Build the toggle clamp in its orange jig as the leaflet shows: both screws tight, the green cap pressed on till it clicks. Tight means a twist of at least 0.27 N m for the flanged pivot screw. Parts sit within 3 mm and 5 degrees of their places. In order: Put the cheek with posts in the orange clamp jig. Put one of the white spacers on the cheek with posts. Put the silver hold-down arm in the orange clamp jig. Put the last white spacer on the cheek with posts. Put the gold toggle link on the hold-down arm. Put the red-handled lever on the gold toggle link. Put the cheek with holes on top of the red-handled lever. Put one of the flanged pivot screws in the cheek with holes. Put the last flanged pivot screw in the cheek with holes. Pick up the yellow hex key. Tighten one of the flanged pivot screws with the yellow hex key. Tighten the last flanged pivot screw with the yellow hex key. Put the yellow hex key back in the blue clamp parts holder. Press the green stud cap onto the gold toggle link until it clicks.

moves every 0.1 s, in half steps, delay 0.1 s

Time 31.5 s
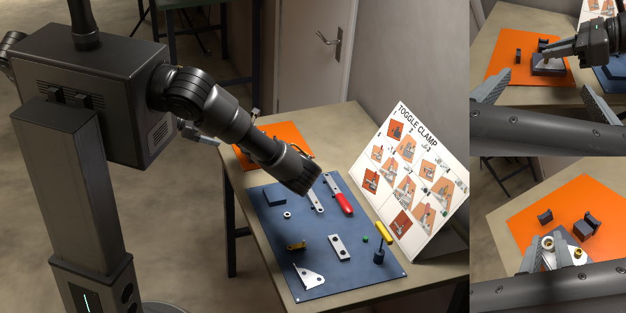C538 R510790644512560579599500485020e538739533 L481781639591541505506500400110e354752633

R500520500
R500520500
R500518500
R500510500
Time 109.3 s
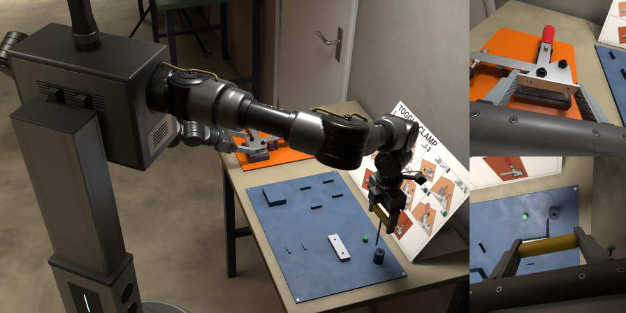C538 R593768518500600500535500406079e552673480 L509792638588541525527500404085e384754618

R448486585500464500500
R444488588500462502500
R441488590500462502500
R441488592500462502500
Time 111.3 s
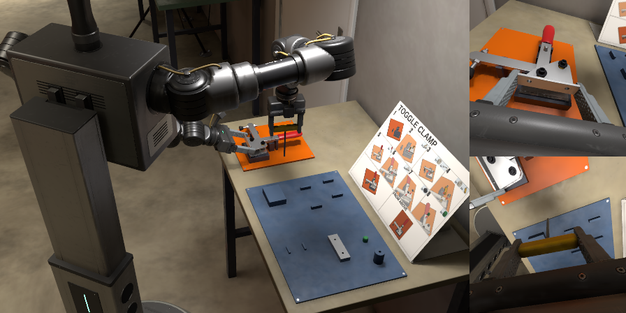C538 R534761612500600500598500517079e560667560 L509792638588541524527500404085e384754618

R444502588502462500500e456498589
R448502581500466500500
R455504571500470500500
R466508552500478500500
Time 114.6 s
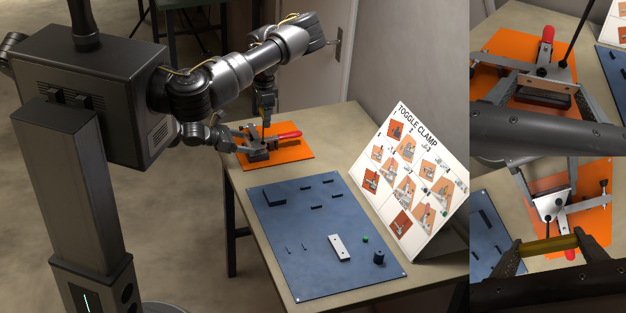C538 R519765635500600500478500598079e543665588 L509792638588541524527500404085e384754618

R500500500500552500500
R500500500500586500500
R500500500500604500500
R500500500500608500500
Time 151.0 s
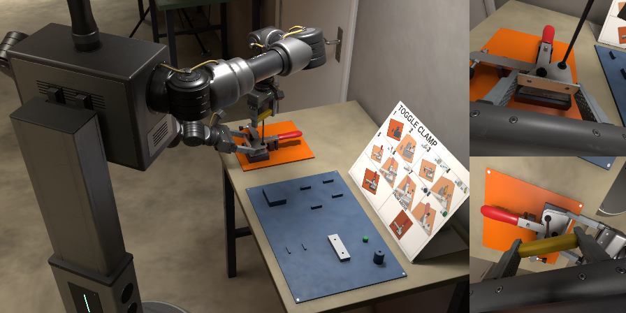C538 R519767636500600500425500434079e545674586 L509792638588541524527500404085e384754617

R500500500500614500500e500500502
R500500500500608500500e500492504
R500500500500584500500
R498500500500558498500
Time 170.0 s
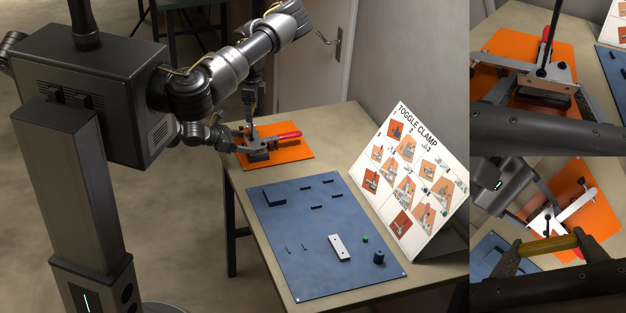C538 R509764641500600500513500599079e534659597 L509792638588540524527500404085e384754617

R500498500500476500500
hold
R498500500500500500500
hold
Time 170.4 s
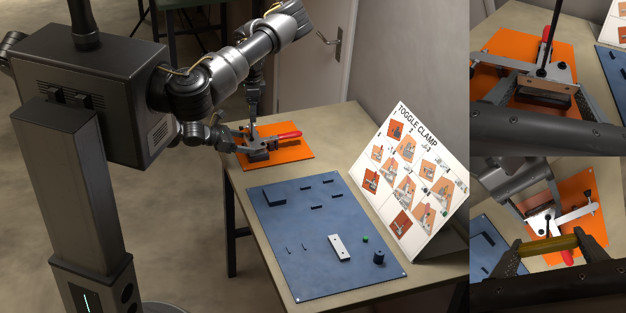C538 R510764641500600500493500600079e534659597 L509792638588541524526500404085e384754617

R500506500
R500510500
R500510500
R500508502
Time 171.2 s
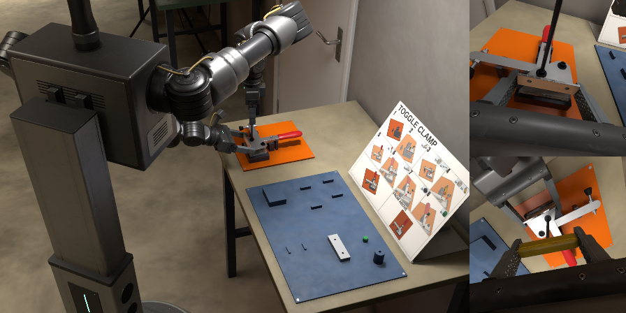C538 R509766641500600500503500600079e534661597 L509792638588541524526500404085e384754617

R500500500500606500500
R500500500500610500500
R500500500502610500500
R498500500502610500500
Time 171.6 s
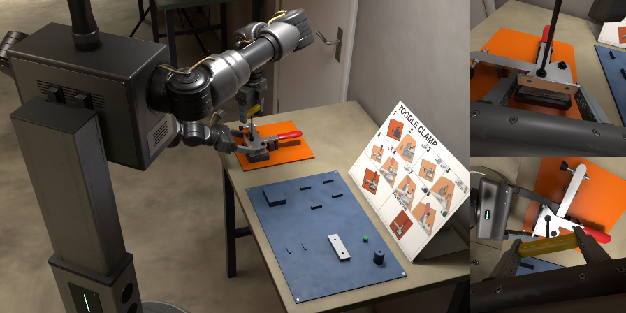C538 R509766642500600500572500570079e536666596 L509792638588541524526500404085e384754617

R500500500500610500500
R500500500500612500500
R500500500500612500500e504516496
R498500500500610500500
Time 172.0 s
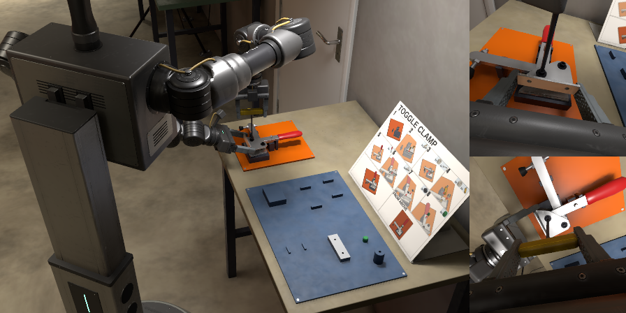C538 R509766642500600500600500496079e538671595 L509792638588541524526500404085e384754617

R498500500500610498500e498500502 Le500500500
R500500500500610498500
R500500500500610500500e500494502
R500500500500612500500e498494502
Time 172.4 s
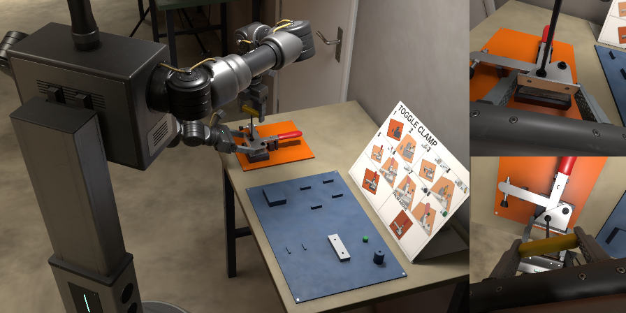C538 R509766642500600500567500426079e538673594 L509792638588541524526500404085e384754617

R500500500500610500500
R500500500500610498500e498502502
R500500500500610500500e500500502
R500500500500612500500e498492502
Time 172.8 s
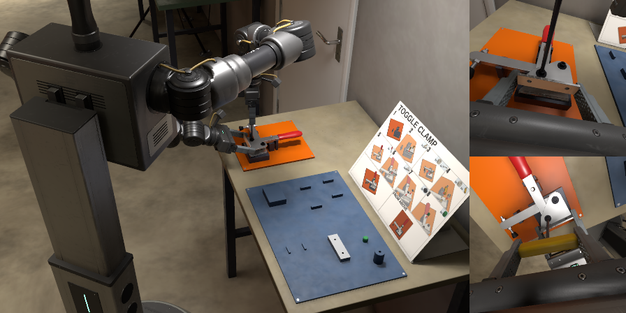C538 R509766642500600500492500400079e538673594 L509792638588541524527500404085e384754617

R500500500500610500500
R500500500500610500500e500498502
R500500500500610500500e498494502
R500500500500610500500
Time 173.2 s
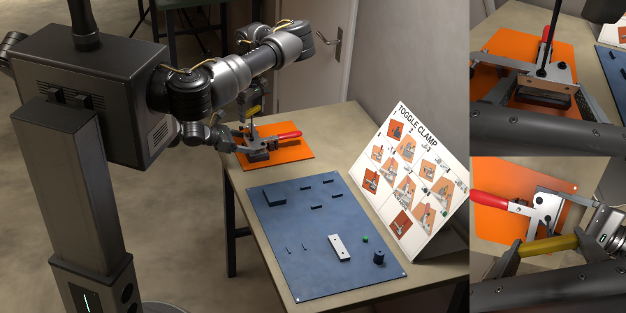C538 R509766642500600500423500437079e538672594 L509792638588541524526500404085e384754618

R500500500500610500500e500500500
R500500500500612500500e500498500 Le500498500
R500500500500612500500
R500500498500604500500
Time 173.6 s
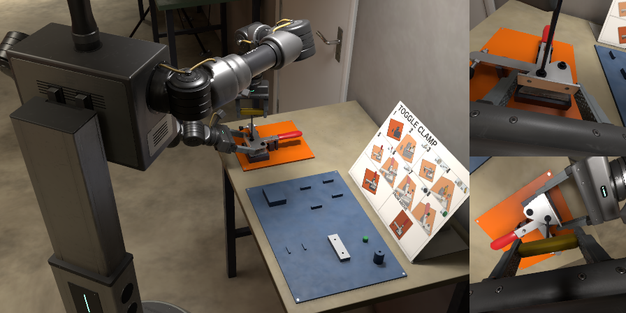C538 R510766642500600500401500512079e538672594 L509792638588541524526500404085e384754618

R500500498500566500500
R500500500500526500500
hold
hold
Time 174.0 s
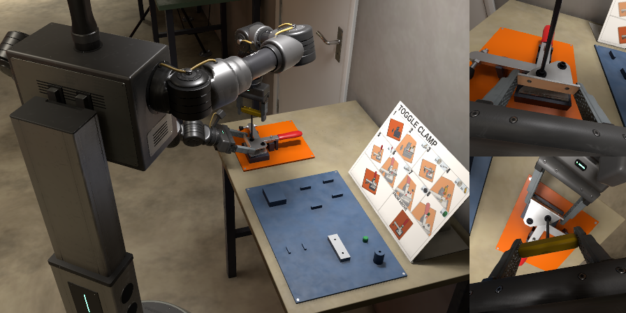C538 R510766642500600500413500550079e539675594 L509792638588541524526500404085e384754618

R500490500500484498500
R500484500500464500500e502478502
R500484500498434500500e500472506
R498494500498408500500e498476506
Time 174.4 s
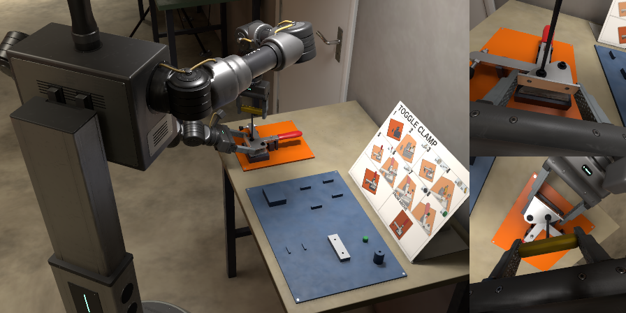C538 R510764642500600500406500534079e539673594 L509792638588541524526500404085e384754618

R498498502500394500500
R498500500500392500500
R498498500500392500500e496478504
R500500500500392500500
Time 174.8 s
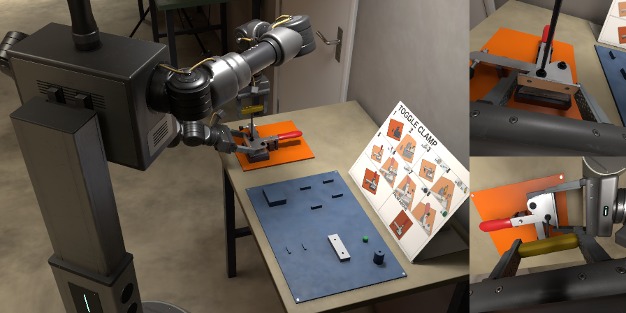C538 R510764642500600500409500459079e538669595 L509792638588541524526500404085e384754618

R500498502500390500500
R498500500500392498500e489476507
R498500500500392498500
R498498500498390500500
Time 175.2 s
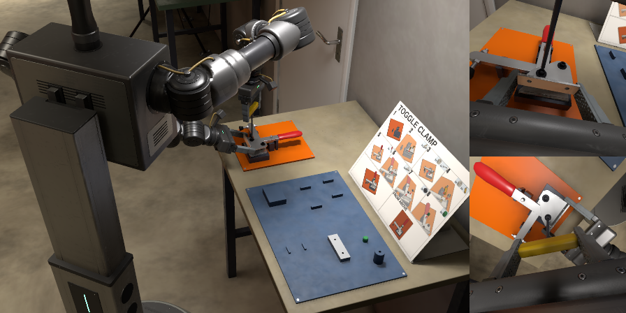C538 R509764642501600500465501406079e536664596 L509792638588541524527500404085e384754618

R500498500498392500500
R500500500500394500500e487474507
R500500500500394500500e496488502
R500498500500392500500
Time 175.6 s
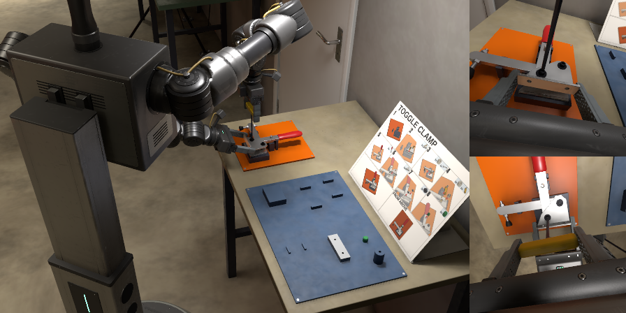C538 R510764642501600500542500409079e534660597 L509792638588541524526500404085e384754618

R498500498500390500500e504508498
R498498500500390500500
R500500500500392500500e500500500
R500500500500392500500e498496500
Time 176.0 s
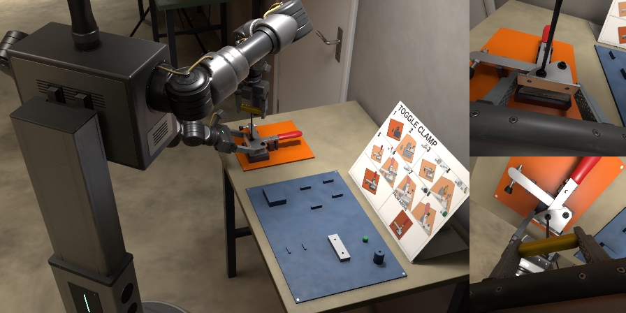C538 R509764642500600500594500467079e534660597 L509792638588541524527500404085e384753617

R500500500500392500500e502504498
R500498500500392500500e500500500
R500498500500392500500e498498502
R500500498500392498500e500502500
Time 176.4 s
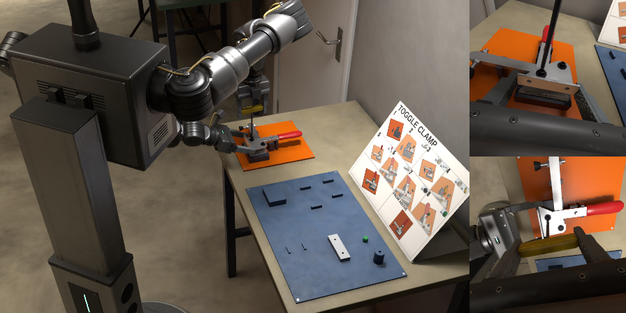C538 R510764642500600500590500544079e534659597 L509792638588541524526500404085e384754618

R500500500500392500500
R500500500498392500500e500502500
R500498502498390500500
R498500500500398500500e504508498
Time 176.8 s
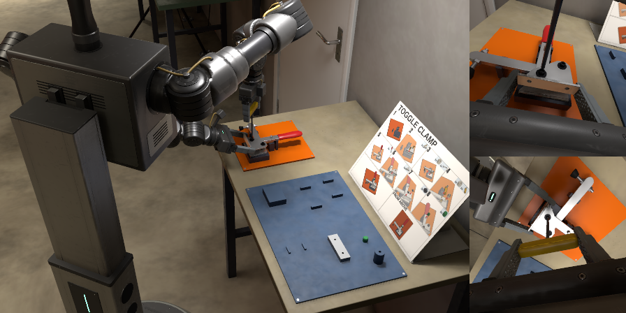C538 R510764642500600500532500595079e534659597 L509792638588541524527500404085e384754618

R498498500500436500500
R500500498500476500500
hold
hold
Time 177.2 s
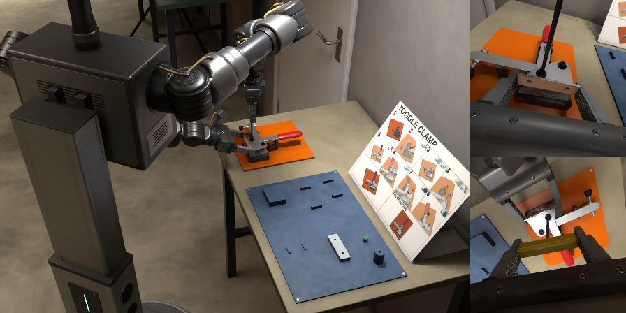C538 R510764641500600500493500600079e534660597 L509792638588541524527500404085e384754617

R500504502500500500500
R500508502
R500510500
R500508500
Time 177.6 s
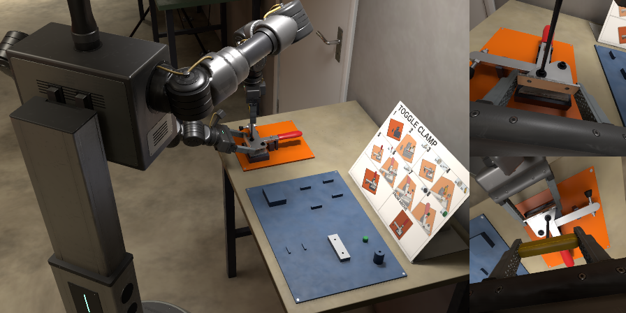C538 R510765642500600500493500600079e534660597 L509792638588541524526500404085e384754617

R500504500500504498500
R500502500500516500500
R500500500500554500500
R500500500502590500500
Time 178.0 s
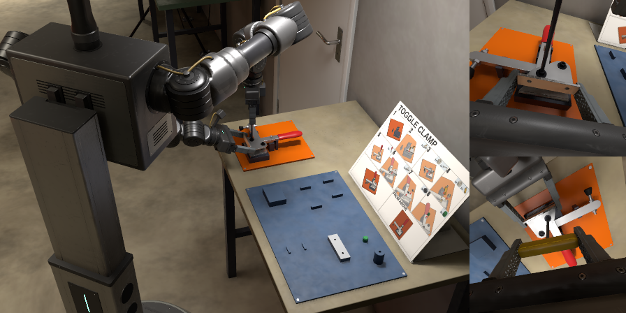C538 R510766642500600500503500600079e534662597 L509792638588541524526500404085e384754617

R498500500502606500500
R500500502500608500500
R500500502500610500500
R500500502502612500500
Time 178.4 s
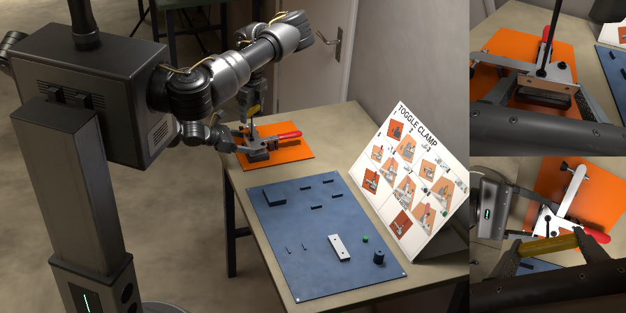C538 R510766642500600500571500570079e536666596 L509792638588541524527500404085e384754617

R500500500502610498500
R500500500502612498500
R500500502502612500500
R500500502500610500500e500500502
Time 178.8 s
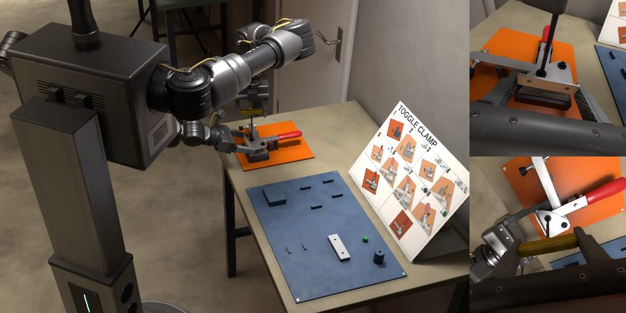C538 R509766642500600500600500496079e538671595 L509792638588541524526500404085e384754617

R500500502500610498500
R498500502502610498500e500500500
R500500500502610498500e500494500
R500500500502610500500
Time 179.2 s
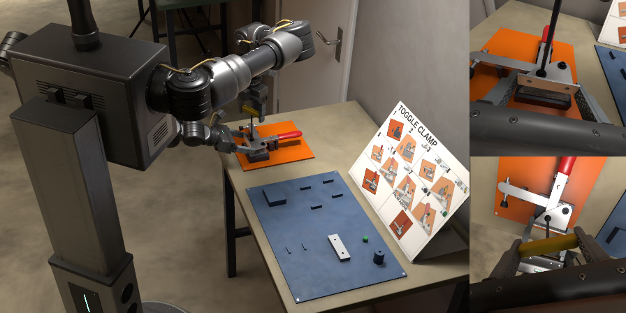C538 R509766642500600500566500425079e538673594 L509792638588541524527500404085e384754618

R500500502500610500500e498498502
R500500502500612500500e498496504
R500500502500612500500
R500500500502610498500e502500500
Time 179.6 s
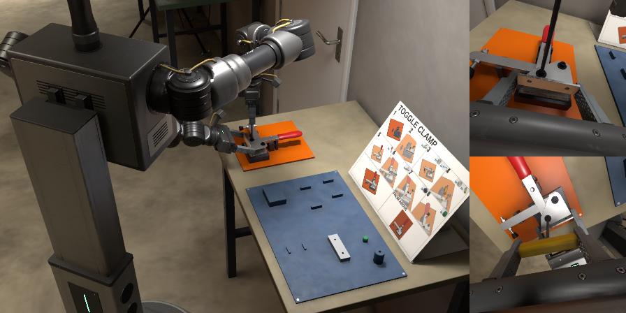C538 R509766642500600500492500400079e538672595 L509792638588541524526500404085e384754618

R500500500502610500500
R500500500502610500500e500494500 Le500502498
R500500502500610500500
R500500502500610500500e498496502 Le498500498
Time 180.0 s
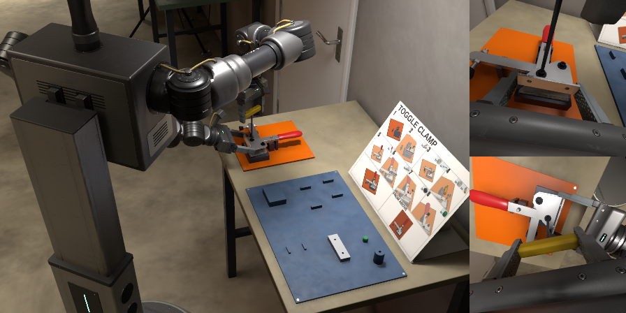C538 R509766642500600500422501437079e538672594 L509792638588541524527500404085e384754617

R500500500502610500500e500496500 Le498500500
R500500500502610500500
R500500500502610500500
R500500500500602500500e502516498
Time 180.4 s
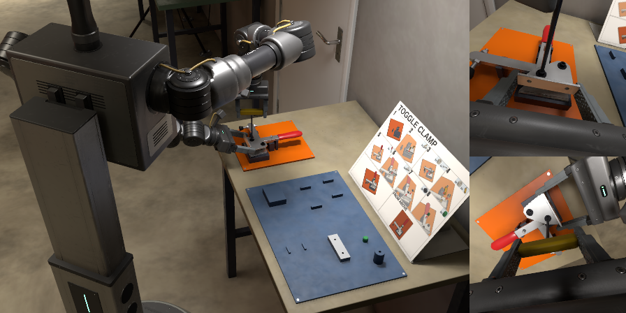C538 R509766642501600500401501513079e538673594 L509792638588541524527500404085e384754617

R500500500500566500500
R500500500500526500500
hold
hold
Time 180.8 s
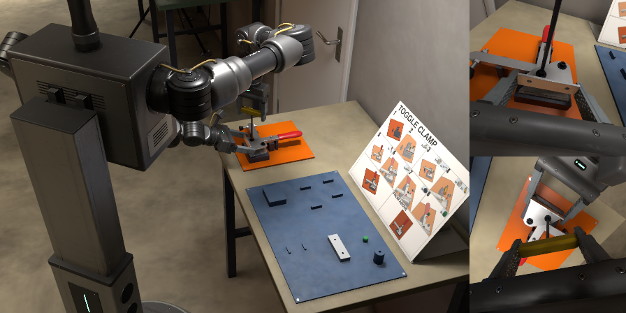C538 R510766642500600500413500550079e539675594 L509792638588541524526500404085e384754617

R500490500500484498500
R500484500500464498500e498470504
R500484500500434500500e494454506
R498494500500408500500e494462506
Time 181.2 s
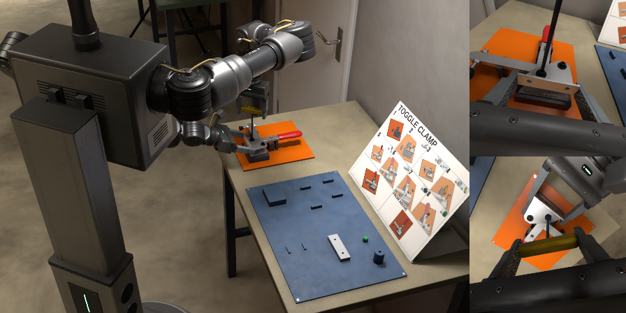C538 R510764642501600500406501534079e539673594 L509792638588541524526500404085e384754617

R498498502500394500500
R498498502498390500500
R498498500498392500500
R500500500500392500500
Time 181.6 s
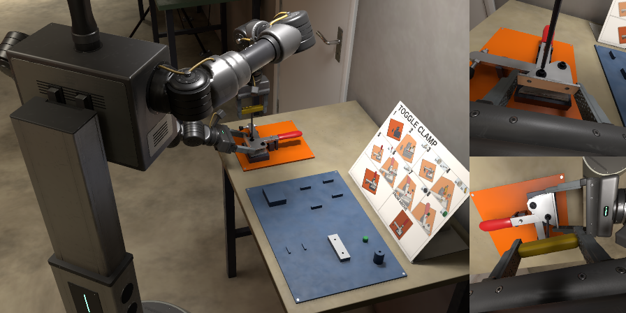C538 R510764642500600500409500459079e537666595 L509792638588541524527500404085e384754617

R500500500500392500500
R500500500500392498500
R498500500500390498500
R498498500500390500500e489478507
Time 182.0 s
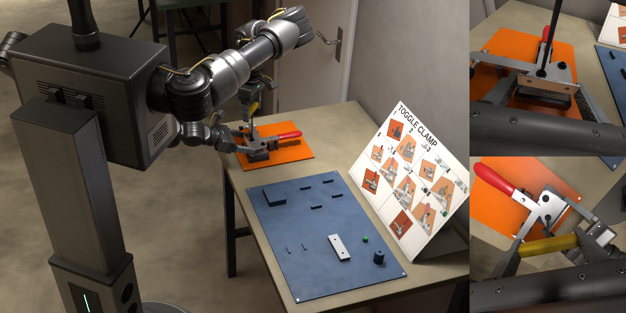C538 R510764642501600500464500407079e536663596 L509792638588541524527500404085e384754617

R498498502500390500500
R500498500500392500500
R500500500500392500500e500502500
R500500500500392498500
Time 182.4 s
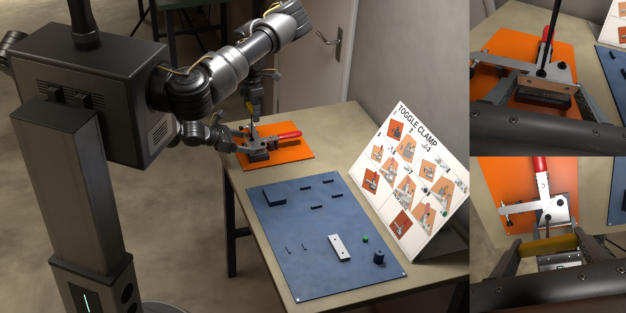C538 R510764642500600500543500410079e534659597 L509792638588541524527500404085e384753617

R500500500500392498500e500504500
R500498500500390500500
R498500498498392500500e502504498
R500498500498390500500
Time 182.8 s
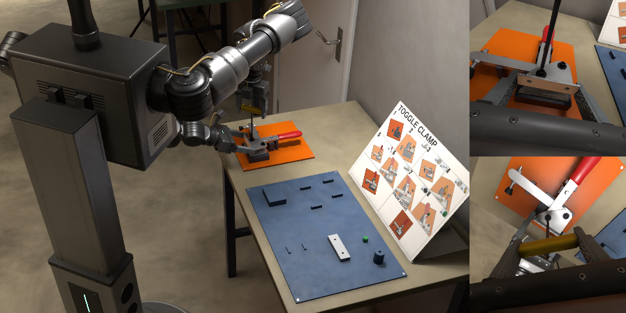C538 R510764642500600500594500467079e534659597 L509792638588541524527500404085e384754617

R500500500500392500500e498500502
R500498500500390500500e502502498
R498500498500390498500
R500500500500390498500e500502500
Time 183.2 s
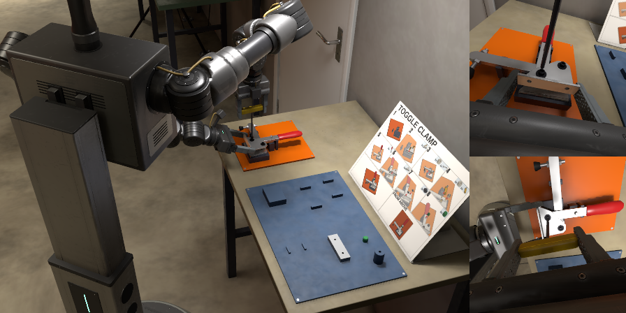C538 R510764642500600500590500544079e534659597 L509792638588541524527500404085e384754617

R500498502500392500500
R500500500498392500500e504506498
R500500500498392500500
R500500500500398500500
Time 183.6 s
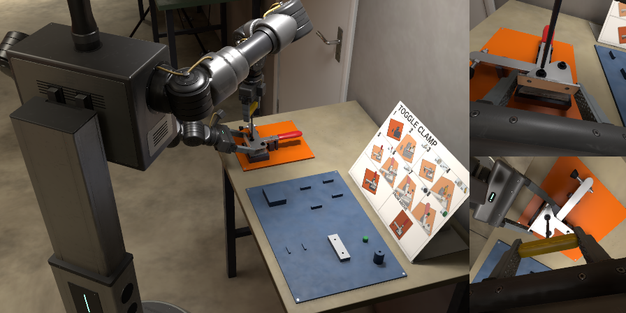C538 R509764642500600500532500595079e534659597 L509792638588541524526500404085e384754617

R500498500500434500500
R498498500
hold
R498500500500500500500
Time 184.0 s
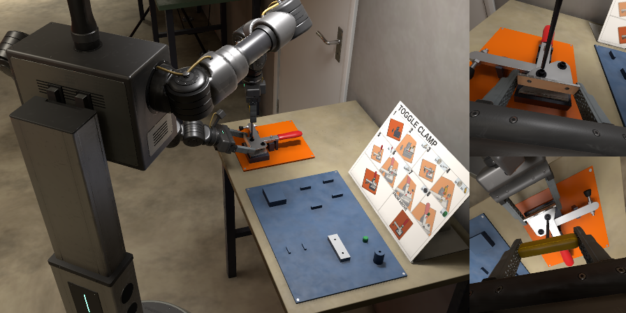C538 R510764642500600500493500600079e533658597 L509792638588541524527500404085e384754617

hold
R498504500
R500510500
R500512500
R500510500
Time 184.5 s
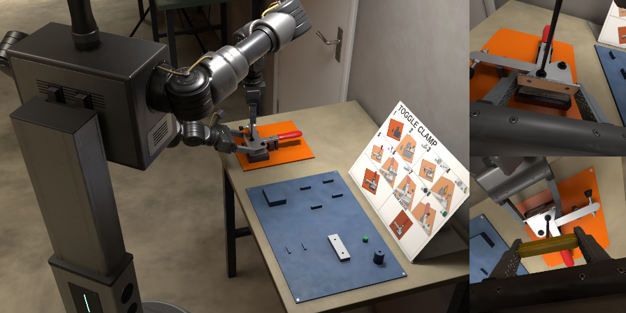C538 R510765641500600500493500600079e533659598 L509792638588541524527500404085e384754617

R498504500500504500500
R498502500500518500500
R498500500500554500500
R498500500500588500500
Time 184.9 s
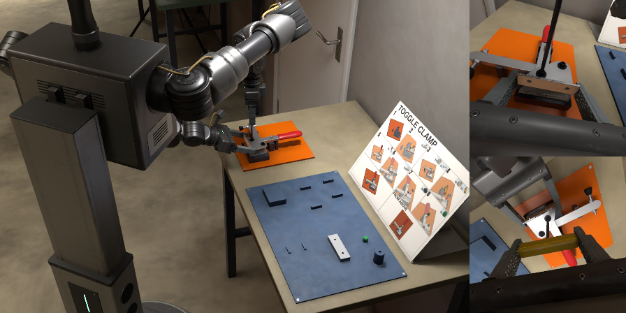C538 R509766642501600500503500600079e533660598 L509792638588541524527500404085e384754617

R500500500502606502500
R500500500502610502500
R500500500502610502500
R498500502500610500500
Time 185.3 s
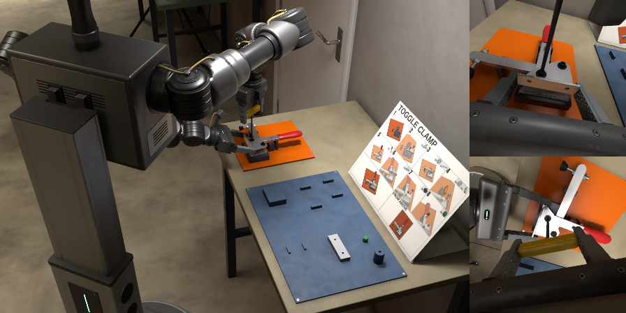C538 R509766641500600500572500569079e536665596 L509792638588541524527500404085e384754617

R498500502500610500500e506516496
R500500502500612500500
R500500500502612500500
R500500500502610500500
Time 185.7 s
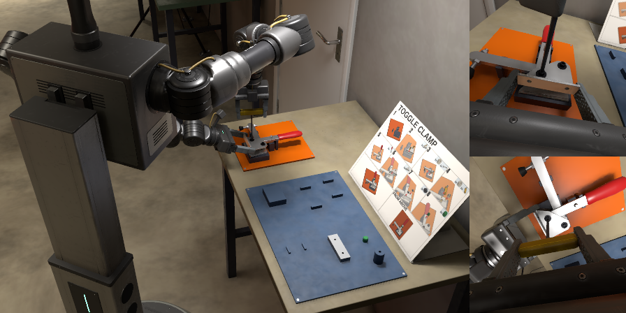C538 R509766642500600500600500496079e537669595 L509792638588541524526500404085e384753617

R500500500502610500500
R500500502500608500500e500502500 Le500502500
R500500502500610500500
R500500500500610500500e500502500 Le500504500
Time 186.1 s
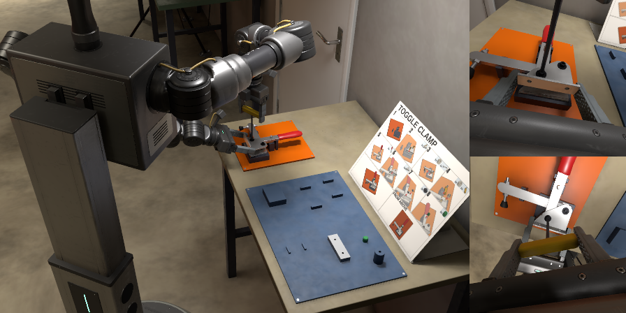C538 R509766642500600500567500425079e538673594 L509792638588541524527500404085e384754617

R500500500502610500500e500494500 Le498504498
R500500500500612500500
R500500500500612500500e498496504 Le500500500
R500500500500610500500
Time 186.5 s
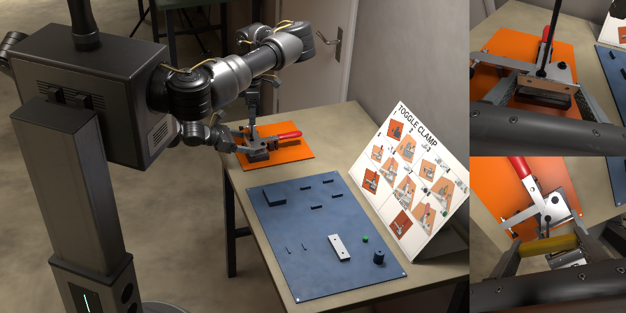C538 R509766642500600500491500400079e538673594 L509792638588541524527500404085e384754617

R500500500500608500500e500496502
R500500500500610500500e498496502 Le500500500
R500500500500612500500
R500500500500610500500e500500500
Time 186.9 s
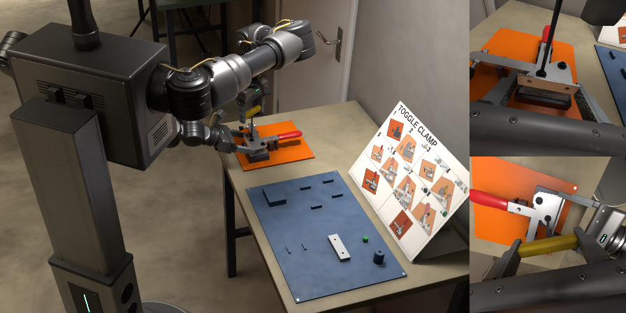C538 R510767642500600500422500437079e538672594 L509792638588541524527500404085e384754617

R500500500500610500500
R500500500500612500500e500508500 Le500500498
R500500500500612500500
R500500500500602500500
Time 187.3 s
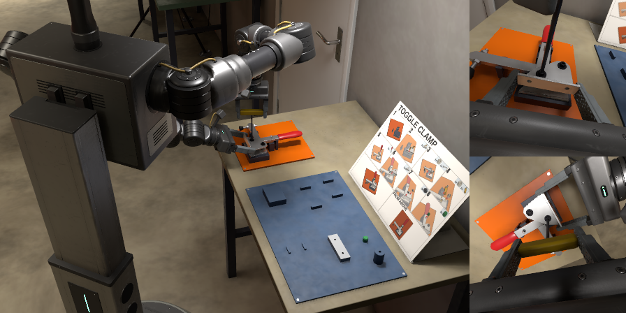C538 R510767642500600500401500513079e538674594 L509792638588541524526500404085e384754617

R500500500500564500500
R500500500500526500500
hold
hold
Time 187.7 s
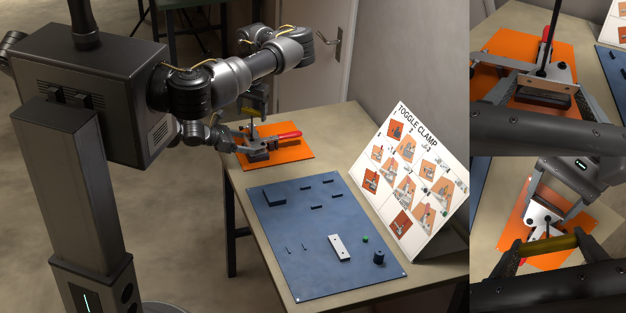C538 R510767642500600500413500550079e539677594 L509792638588541524526500404085e384754617

R498490500500484498500e498484502
R498484500500464500500e498464504 Le500502502
R500484500500434500500e494456506
R500494498500408500500e496466504
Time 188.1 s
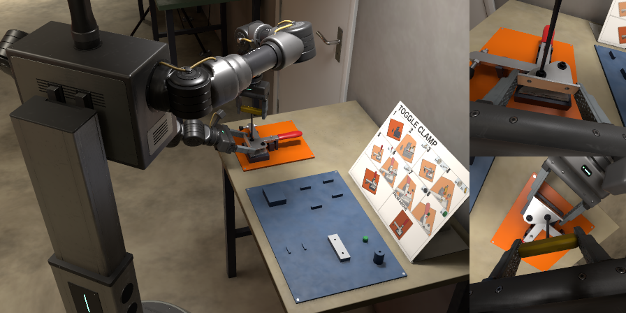C538 R510765642500600500406500534079e539673594 L509792638588540524527500404085e384753617

R500496502500394500500
R498500500498392498500
R498500500500392498500
R498498502500392500500
